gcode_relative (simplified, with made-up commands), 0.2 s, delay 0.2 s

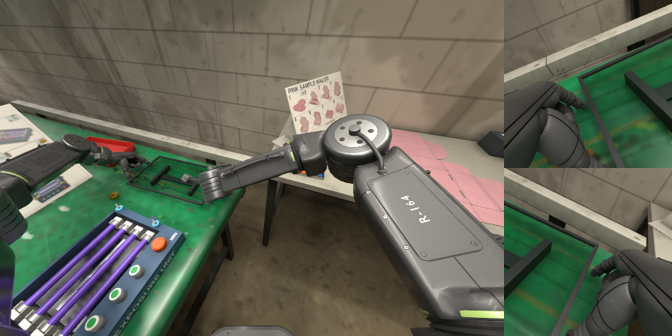R 521 128 15, 11 34 -93, 95 -32 0, 61, tips 13 -11 103, 13 89 104, 5 36 63, -8 34 55, -18 33 50. L 619 439 14, -10 -35 -93, -96 27 0, 60, tips 12 11 103, 13 -88 104, 5 -36 62, -8 -33 55, -18 -33 50. Base. Head 0 42. Camera 138 2 470, 74 0 -67, 0 -100 0

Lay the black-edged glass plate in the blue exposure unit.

T1 G91 G1 X1.9 Y7.0 Z-0.7 A0.5 B0.1 C0.4 S60.4
T2 G91 G1 X-2.5 Y-6.6 Z-0.4 A0.4 B0.1 C0.0 S60.2
